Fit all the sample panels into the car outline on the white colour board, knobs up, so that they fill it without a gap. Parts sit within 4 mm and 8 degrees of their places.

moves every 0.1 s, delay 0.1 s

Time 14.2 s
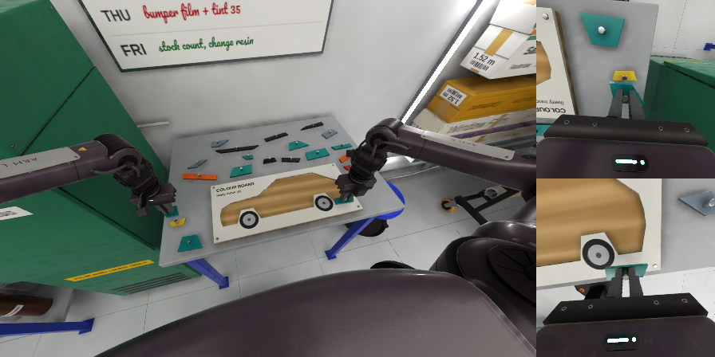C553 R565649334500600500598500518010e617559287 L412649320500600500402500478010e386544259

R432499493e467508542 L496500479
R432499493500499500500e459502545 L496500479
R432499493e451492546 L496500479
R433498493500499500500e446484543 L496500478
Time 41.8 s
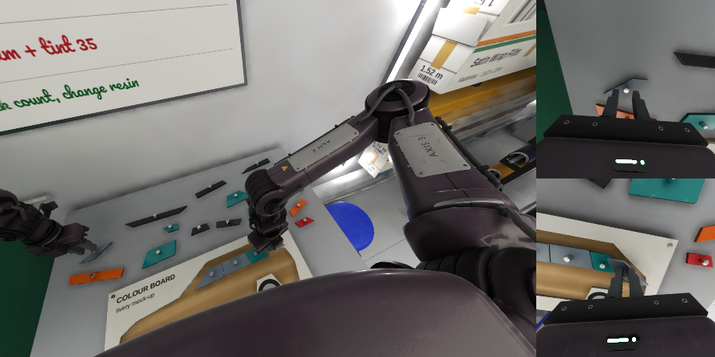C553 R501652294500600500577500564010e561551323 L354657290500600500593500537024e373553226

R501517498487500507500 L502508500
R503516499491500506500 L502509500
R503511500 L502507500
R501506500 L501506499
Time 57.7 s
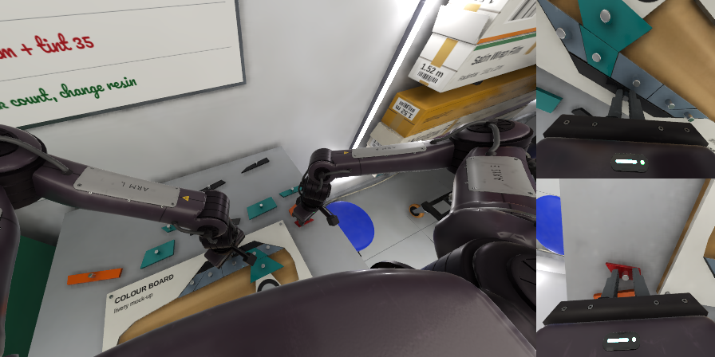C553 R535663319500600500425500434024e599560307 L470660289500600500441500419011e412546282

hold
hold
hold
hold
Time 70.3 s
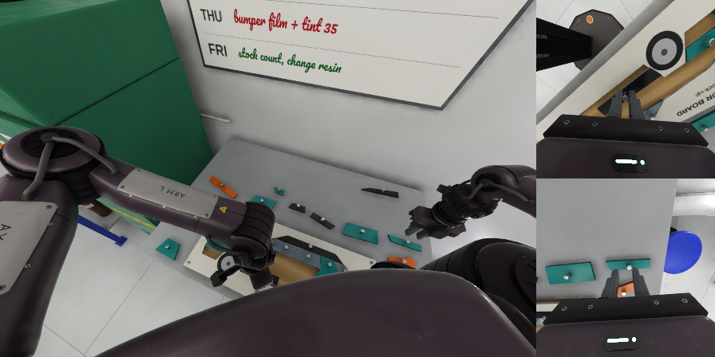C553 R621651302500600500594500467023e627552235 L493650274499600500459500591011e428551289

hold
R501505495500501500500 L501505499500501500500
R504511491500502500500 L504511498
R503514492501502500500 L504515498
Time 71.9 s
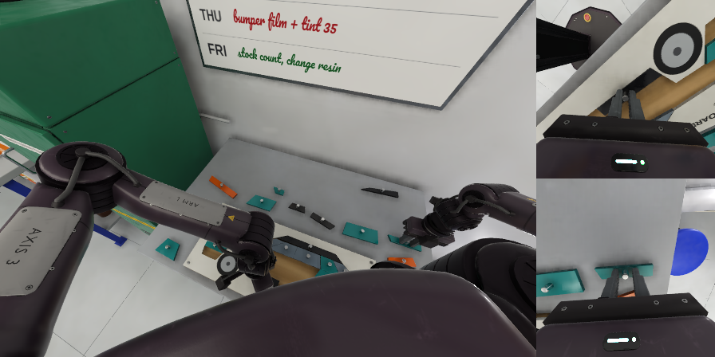C553 R622664300500600500594500465023e628553238 L493661273500600500460500592011e430558289

R498499500
hold
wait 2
R499499498500500500477 L499500499500500500513
hold
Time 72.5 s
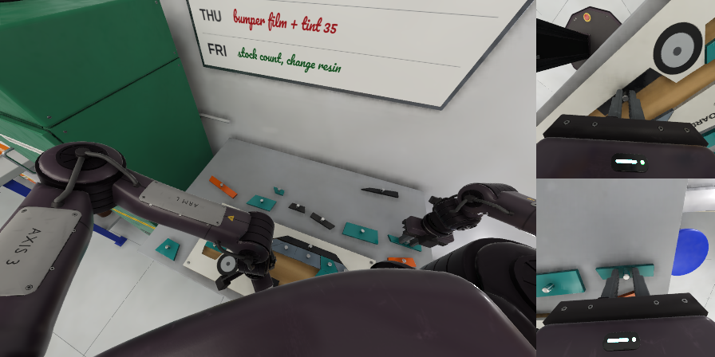C553 R622664300500600500594500465023e628553239 L493661273500600500460500592011e430558289

hold
hold
L500499499
hold
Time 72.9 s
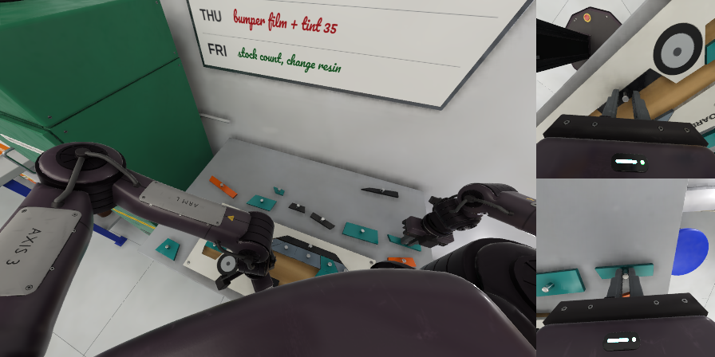C553 R622664300500600500594500465011e628553239 L493661273500600500460500592024e430558289

R500491499 L500491499
R500476499 L499477499
R493469498e497499487 L495475501500499500500
R481471497 L489486504500496500500
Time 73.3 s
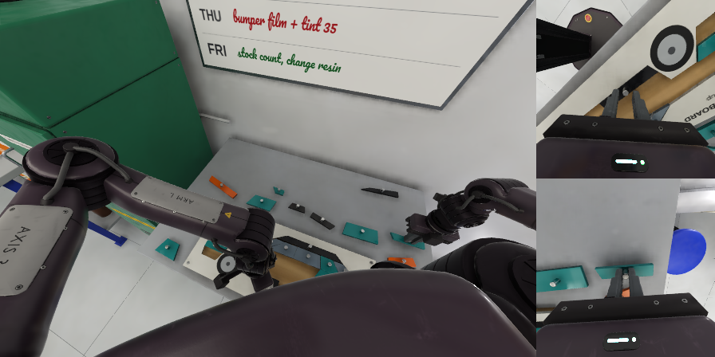C553 R622657300500600500594500465010e627552236 L493655273500600500460500592024e429556289

R465477498 L481493509500493500500
R450484498 L471493515500491500500e472489491
R438491498500501500500e503495521 L465494519500490500500e466487487
R431496498e504497534 L462497520500489500500
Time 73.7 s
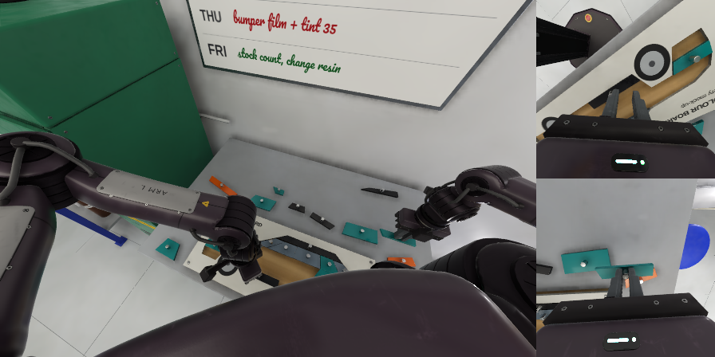C553 R601649300500600500593500465010e627551237 L482651280500600500448500586024e416550285

R428500496e504505545 L460499521500489500500
R429500496e500507556 L460499522500489500500
R430499496500500500500e493508570 L461499522500489500500
R429499496 L461500521500490500500
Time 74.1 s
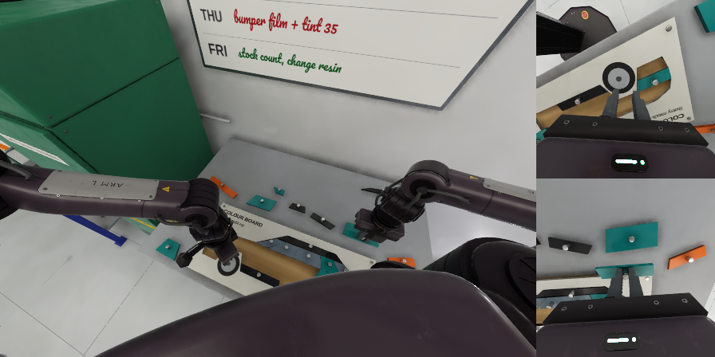C553 R570649298501600500594500465010e627553262 L465651290500600499435501576024e401547276

R429499497 L460500521501490501500
R430499497e454508588 L461499521501490501500
R431499497 L462499520500489500500
R432499497 L462500519500490500500
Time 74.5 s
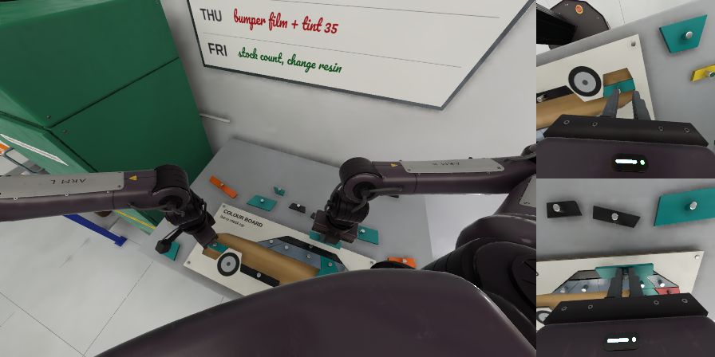C553 R540649297501600500593500465010e609557299 L448651299500600500423500564024e392546267

R430500495e424505559 L462500520500490500500
R430499495500501501500e416491547 L462499520500490500500
R431499496e414477535 L462499520501490500500
R431499496e413475522 L462499521501489500500e496498494
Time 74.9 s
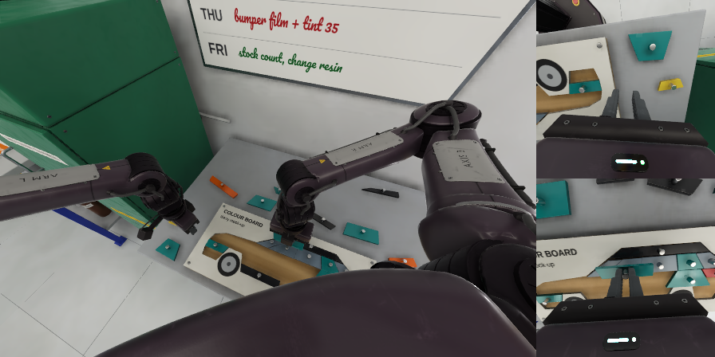C553 R510649296500600500593500463010e573554320 L431651308500600500415500552024e387546261

R431499496500500500500e422488510 L462500520500489500500
R436501497e433500501 L465502519500490501500
R446504497 L471507516500490501500
R461508498 L480513512501491500500
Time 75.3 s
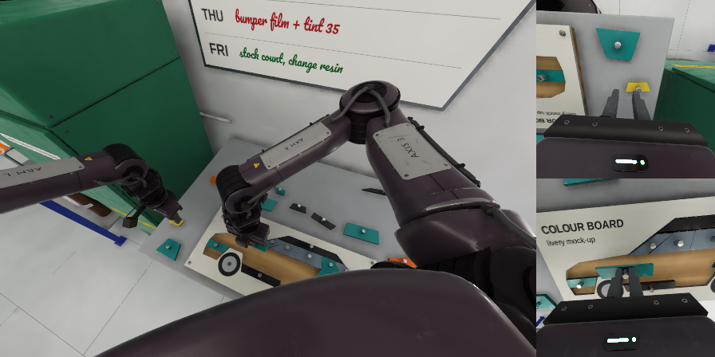C553 R482650295501600500593499463010e544552322 L416653317500600499407500538024e387547260

R477510498 L488515507501493500500
R491505499 L496508502500496501500
R499501499 L501501500
hold
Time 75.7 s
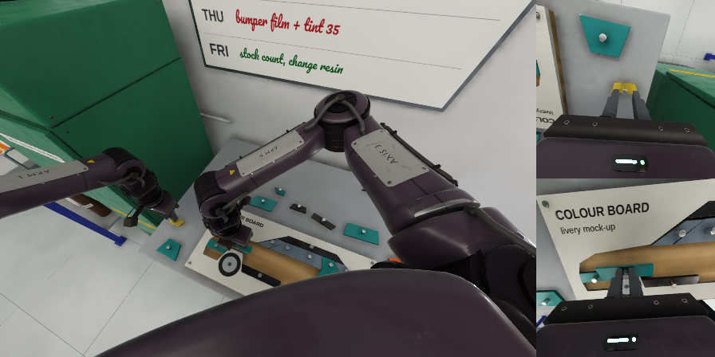C553 R475653294500600500593499463010e537555320 L413658319500600499405500531024e387549261

hold
hold
hold
R502500499 L501499500
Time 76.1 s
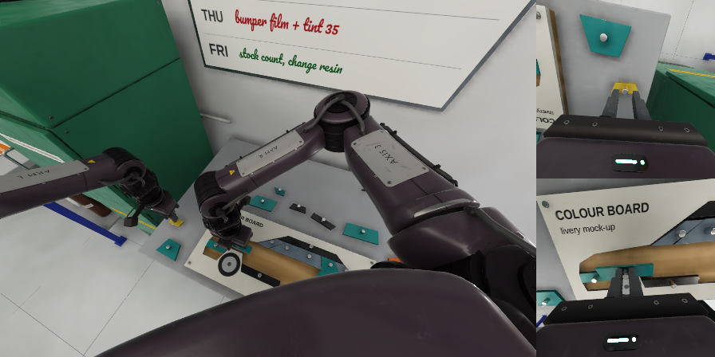C553 R475653294500600500593500463010e537555320 L413658319500600500405500531024e387549261

R503500499 L502499500
hold
R502499500
hold
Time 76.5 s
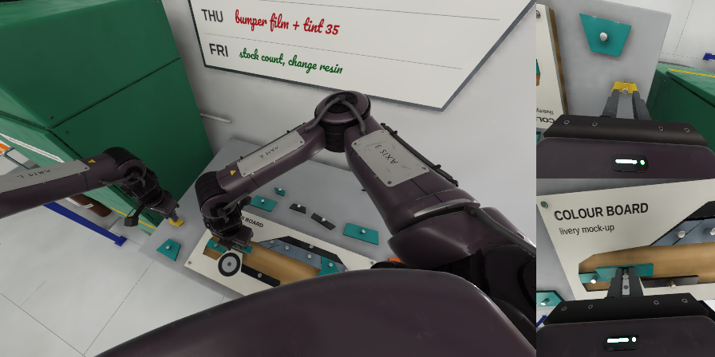C553 R476653294500600500593500463010e537555321 L413658319500600500405500531024e387549261

hold
R501505500 L501503499
R502512501 L502509498
R502515501 L502511498501500500500
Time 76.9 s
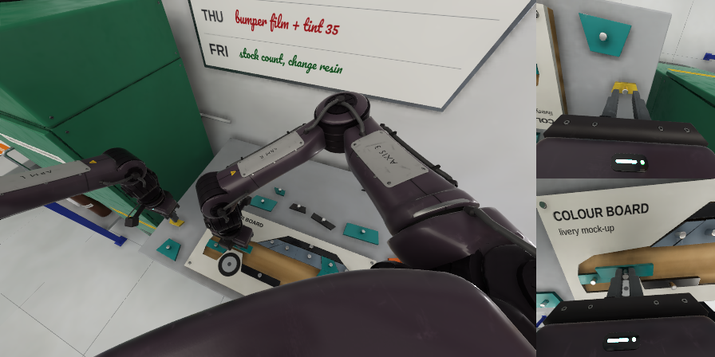C553 R476656295501600500593499463010e537556321 L413660319500600499405500531024e387551262

R502514501501500501500 L501510500
R501511499 L501509499
R500506497 L501507499
R501503497 L501504499
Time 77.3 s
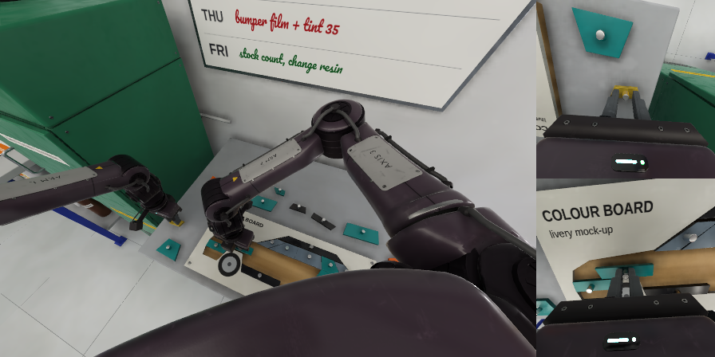C553 R476661295500600500593500463010e537559320 L413664319500600500405500531024e388553262

hold
hold
R501499499
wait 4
R501499499500500500513 L502498499500500500476
hold
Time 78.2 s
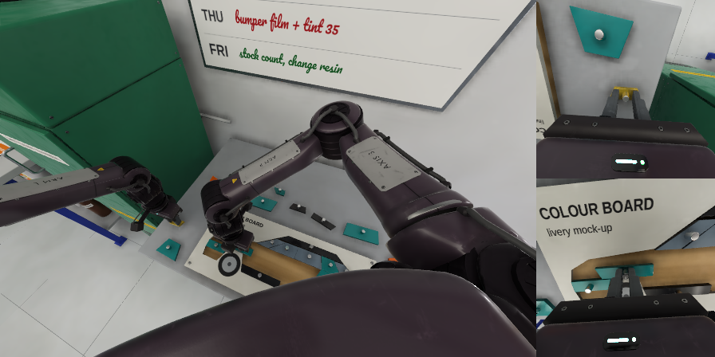C553 R476661294500600500593500463010e537560320 L413665319500600500405500531024e388553262

L501499500
hold
hold
hold
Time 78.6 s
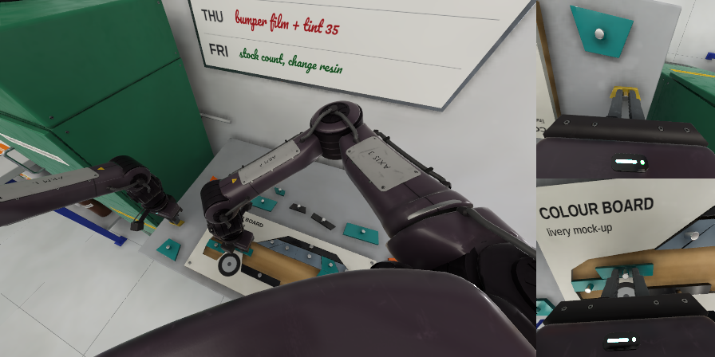C553 R476661294500600500593500463023e537559320 L413664319500600500405500531010e388553262

R501495500 L501495499
R501482500 L501482499
R505474500500499500500 L502470498500503500500
R515482504500497500500 L505468497500512500500
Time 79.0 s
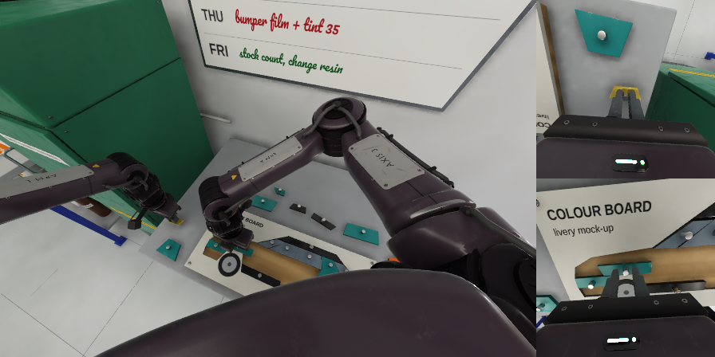C553 R477655294500600500593500464023e538556320 L413658319500600500406500533010e387550260

R527493509500494500500 L510474496500521500500e502482500
R542494517500492500500e541487505 L514482495499529500500e504488503
R554493521500491500500e554483502 L518489494499535500500e506488506
R561495524500490500500e562487497 L520494493500537500500
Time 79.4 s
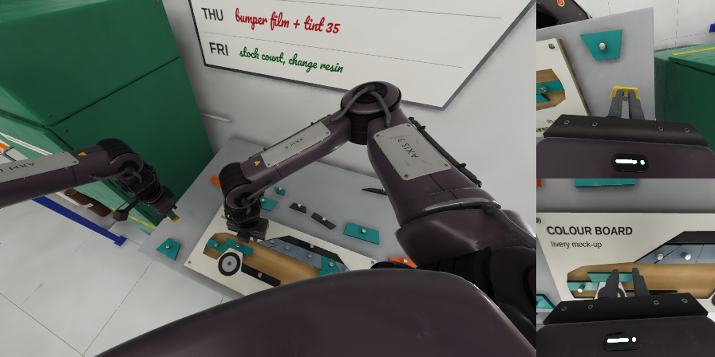C553 R493651302500600501597500475023e556550322 L418649317500600500427501569010e387543260

R564499524499490500500e566491490 L520498492501537500500
R566500524499490500500e567491483 L520500491500536500500
R565499524500490500500 L520499491500536500500
R565499525501489500500e564500470 L520499491500537500500e506501507
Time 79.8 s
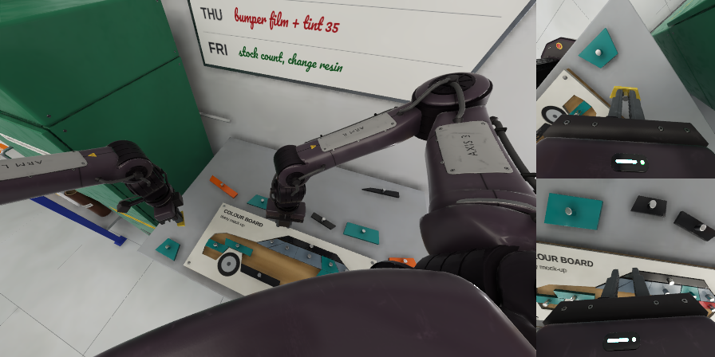C553 R521651313499600500599501490023e586546315 L427649314500600500475500597010e390539263

R565500525500489499500e559508464 L520500491500537500500e504505506
R565499525500490499500e552507461 L520499492500537500500e506498507
R565500525500490500500e544509459 L519499492501537500500e510493509
R564500525500490500500e536510461 L519500491500537500500e510493509
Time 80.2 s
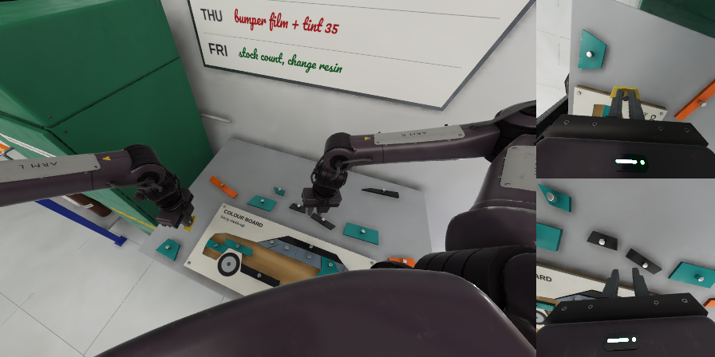C553 R546651323500600500600500504023e605548302 L434649311500600500524500597010e391540265

R565499524500489499500 L519499491500537500500e512493510
R564499525501489499500 L519499491500537500500e512493510
R563499525501490500500 L519500491500537499500e508501508
R564499524500490500500 L518500492500536499500e508504508
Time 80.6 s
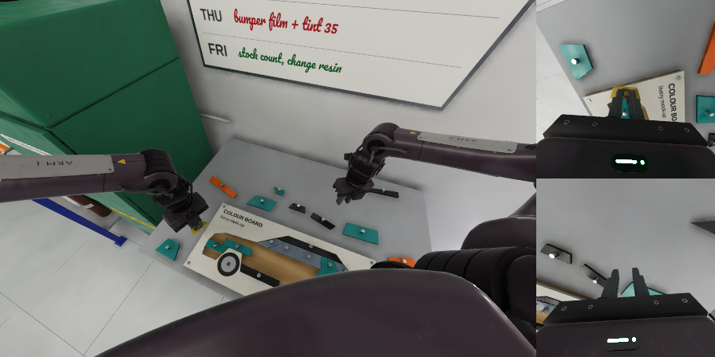C553 R577651336499600500598501521023e620552283 L444649307500600500578500563010e396536269

R564499525500489499500 L518500491500536500500e510500509
R564499525500489499500 L519499491500537500500e513495510
R562500524501490499500 L519500492500537499500e515494510
R557502523501490499500 L517502492500537499500
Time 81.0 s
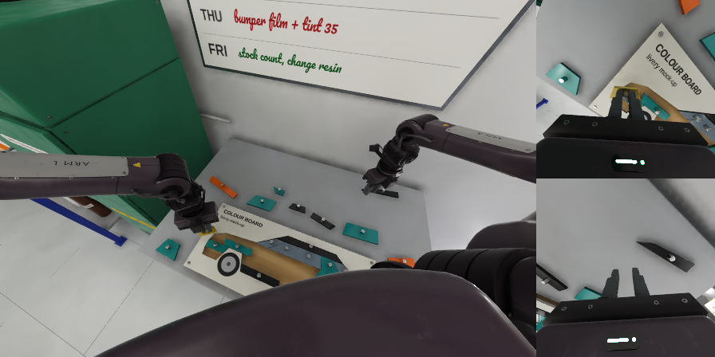C553 R606651348500600500593500536023e621552281 L452649304500600500599500512010e401535273

R548506519500490500500 L514504493501536500500
R534512514500491500500 L509507495501531500500
R521514508501493499500e490507515 L506509496500524499500
R509508503501496499500 L502506497500513499500e504506504
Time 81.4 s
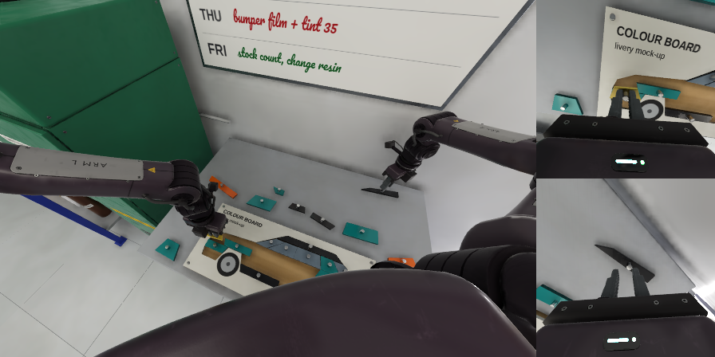C553 R621656354499600499588501547023e617552286 L457651302500600500595500469010e404534275

Le499506501
hold
hold
hold
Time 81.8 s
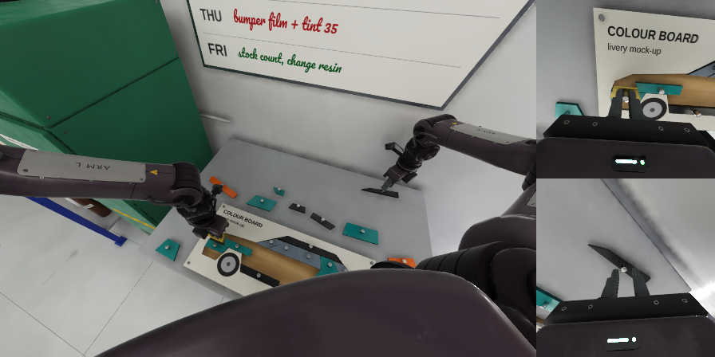C553 R623657355500600500587500549023e617554288 L457652302501600500593500462010e405536276

hold
R498499499 L498500499
R497498498
L498500498
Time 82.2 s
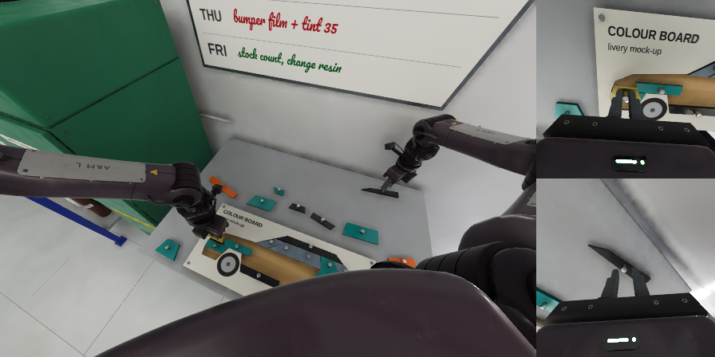C553 R622657355500600500587500549023e617554287 L457652302500600500593500463010e404536276

hold
hold
R500504498 L499509501504501506500e510510509
R499508498 L499517503507502510500e517519515
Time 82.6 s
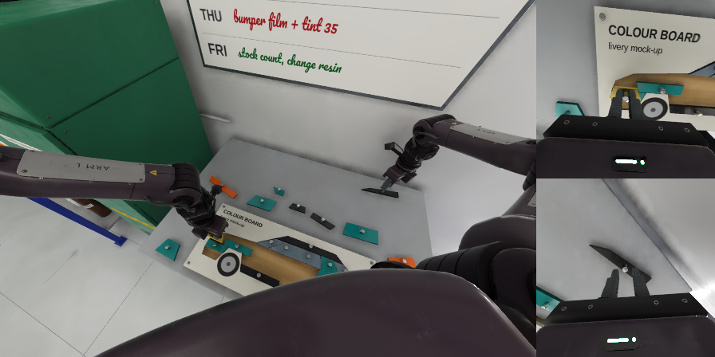C553 R622658355500600500587500549023e617554288 L457654302497600502592504462010e406537277

R499509498 L500516502506501507500e511522511
R499508499 L501511499e502516504
R499507498 L501506496e499511501
R499506498 L501502495500500499500e496510499
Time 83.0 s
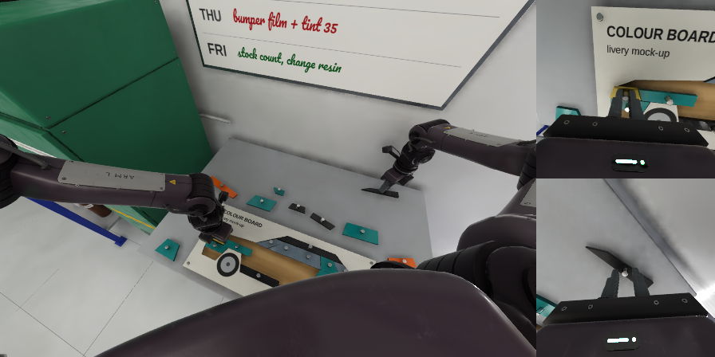C553 R622662354500600500587500549023e616555289 L457659302491599507592511462010e408544280

R499505498 L500502497496500495500
R500504499 L498505500493500491500
R499502499 L498504500495501493500
hold
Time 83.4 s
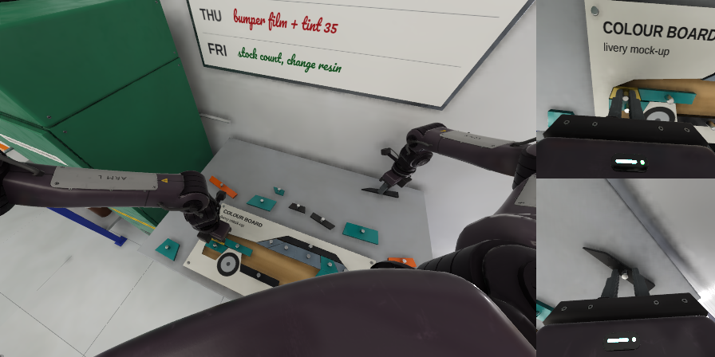C553 R622664354500600500587500549023e615556290 L457661302500600500592500461010e403547277

L499501499500500500500
R500499499
R500499499500500500476 L499501499500500500513
hold
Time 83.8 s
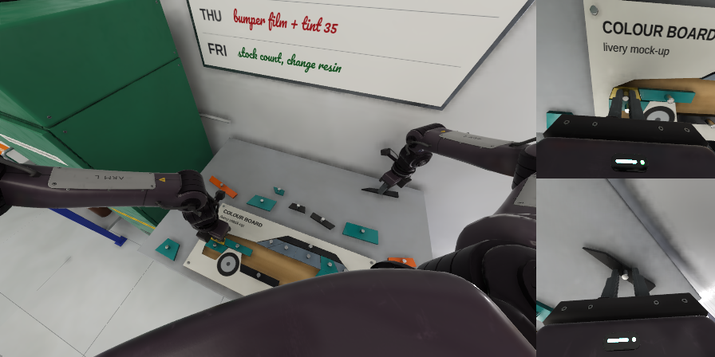C553 R622664354500600500587500549023e615556290 L457661302500600500592500461010e403547277

hold
hold
hold
hold
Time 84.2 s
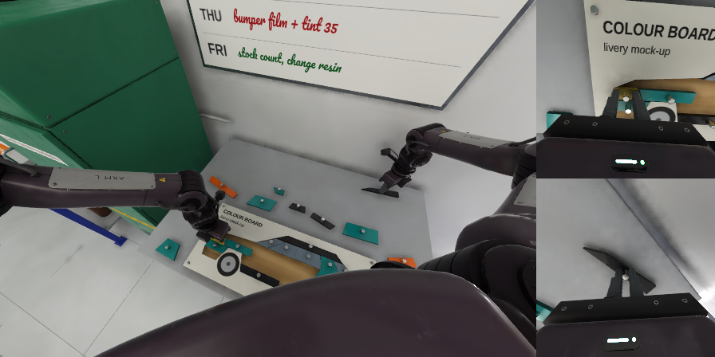C553 R622664354500600500587500549011e615556290 L457661302500600500592500461023e403547277

R499496499 L500496498
R499484499 L500484498
R497471498 L499473498
R488467494 L495479498
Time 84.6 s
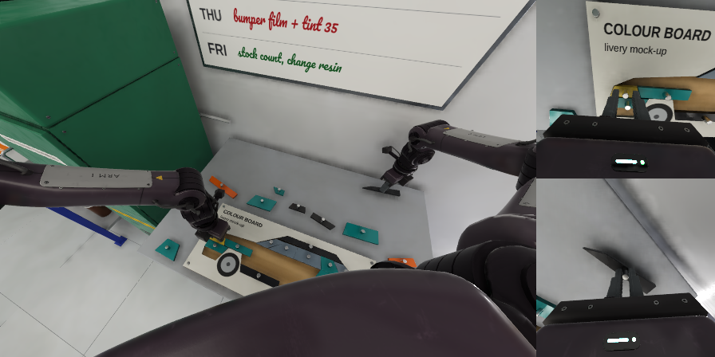C553 R622658354500600500587500549011e617554287 L457655302500600500592500461023e401543275

R476472489 L491491497
R461480485 L486494495
R449488482500501500500 L482493495
R440494478500502500500 L479495495
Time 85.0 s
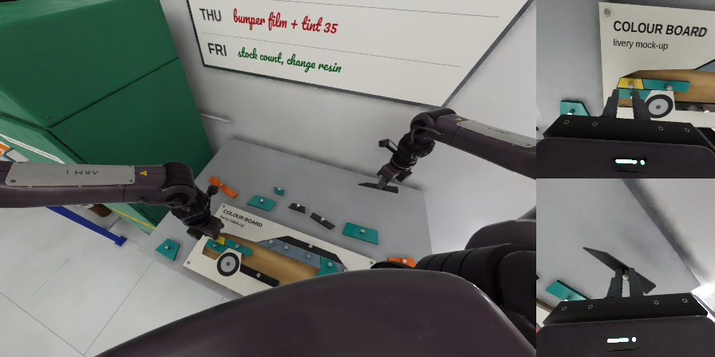C553 R606649349500600501588500548011e621553281 L451651301500600500592500461023e397541271

R436498476 L478498494
R435499476499501500500 L478499494
R435499476499501500500e491495518 L478500493e485507485
R435499476500502500500e487494523 L478500493e483509483
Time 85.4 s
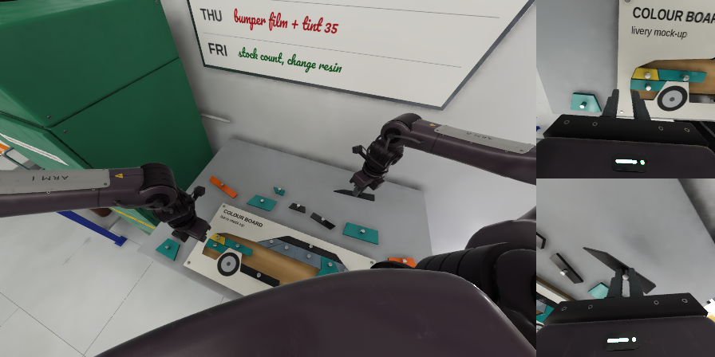C553 R578649339501600500589500546011e619553284 L442651298500600500592500461023e390541264

R435498476e483495528 L478500493e485509483
R435499475500501501500e476496533 L478499494e484510481
R435499476500501501500 L478499494
R434499476500502500500 L478500493
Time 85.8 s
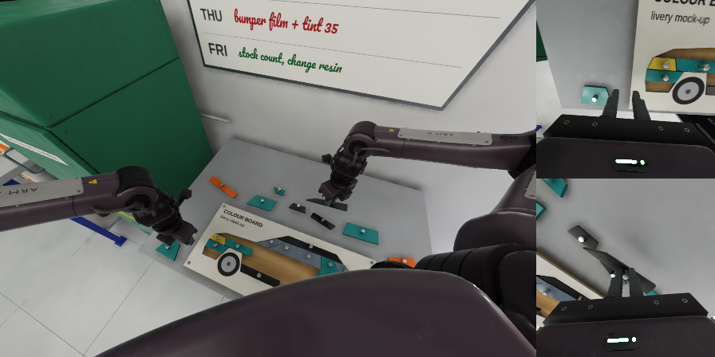C553 R550649328500600500589500545011e610551297 L433651296500600500592500461023e383544256

R435500476 L478500494
R435499476500501501500 L478500494e491505484
R435499476500501501500 L478499494e489510480
R435499476500502500500e438503532 L478499493e490507480
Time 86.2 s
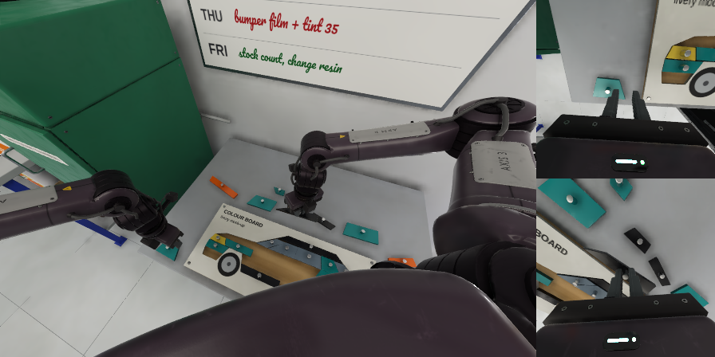C553 R521649318500600500590500543011e589552314 L423651294500600500592500461023e378546247

R435499477e434503526 L478499493e494502485
R434499476500501501500 L478499494
R436500476500501501500 L479500494
R442501478500502500500e433495505 L481500494
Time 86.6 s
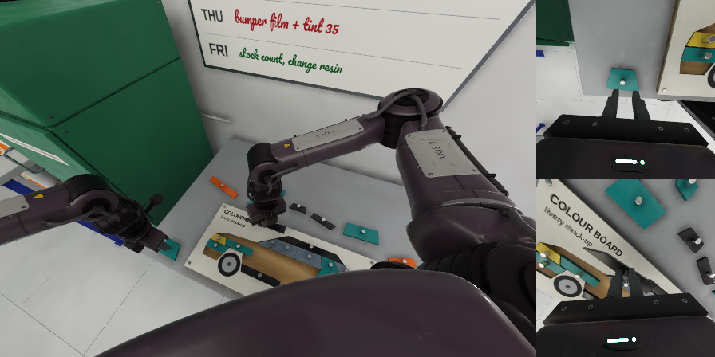C553 R493649308500600500591500541011e560555322 L414651291500600500592500461023e375547239

R449503481e439495499 L484499494
R462506486501501501500e457503496 L489499496
R476509490 L493499498
R490506495 L498498499
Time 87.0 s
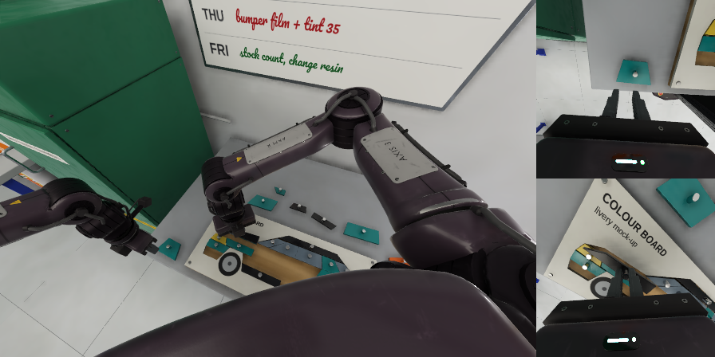C553 R477651302501600500592499539011e543553322 L409651290500600500592500461023e375547235

hold
R502500500
hold
hold
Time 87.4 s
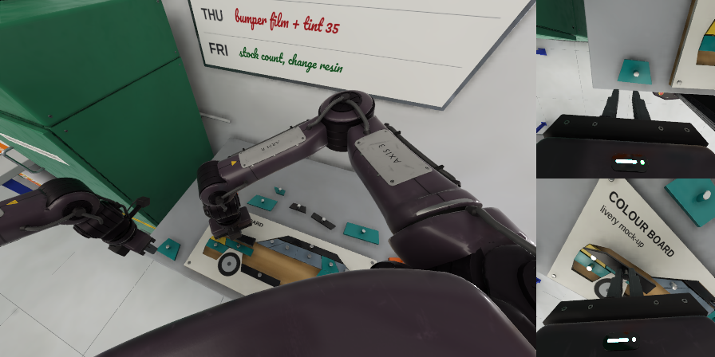C553 R474652301500600500592500539011e539555321 L408651290500600500592500461023e374547234

hold
hold
R503499500 L502499499
hold
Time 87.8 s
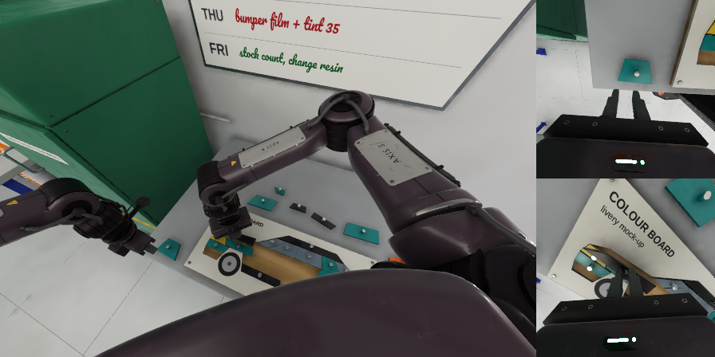C553 R475652301500600500592500539011e540555321 L408651290500600500592500461023e374547234

hold
hold
R499508499488500505500
R498517499478501508500
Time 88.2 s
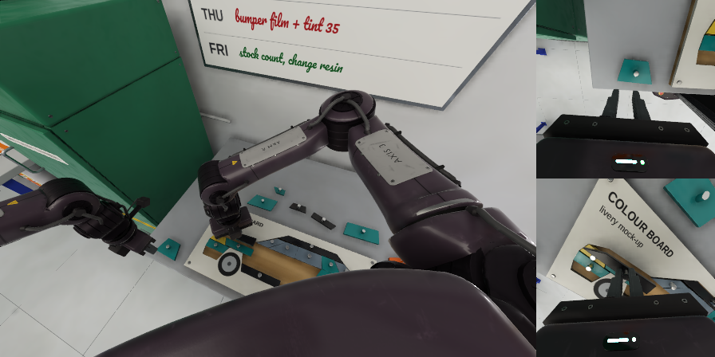C553 R475654301498600494592505539011e543557322 L408651290500600500592500461023e375547234

R500516500484501507500
R502511500
R506505499
R509502499502500499500 L500499498
